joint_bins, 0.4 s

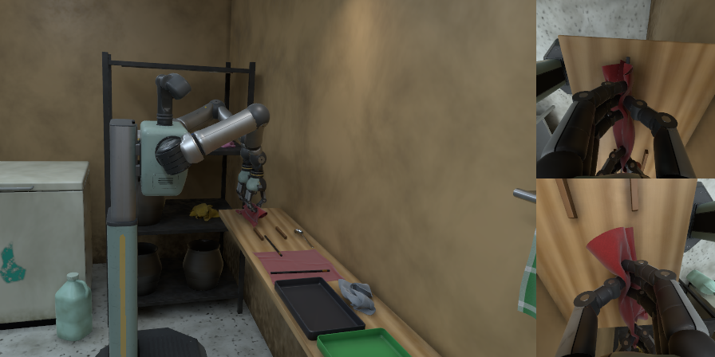R joints 119 0 -122 101 -54 23 11, 466 35 76, 0 0 -100, -100 2 0, 0, tips 0 -5 143, 23 3 145, 0 12 148, -23 4 145. L joints 118 36 -122 119 -66 12 -12, 462 181 75, 1 0 -100, 100 -2 1, 0, tips 0 5 143, 23 -5 145, 0 -11 147, -23 -4 145. Torso joints 707. Base. Camera -91 -1903 691, 29 93 -23, 96 -29 6

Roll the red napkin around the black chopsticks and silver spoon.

125 128 127 130 129 123 130 0 128 128 128 128 128 128 128 128 128 128 128 128 125 131 127 142 131 110 137 0 128 128 128 128 128 128 128 128 128 128 128 128 128 128 128 128
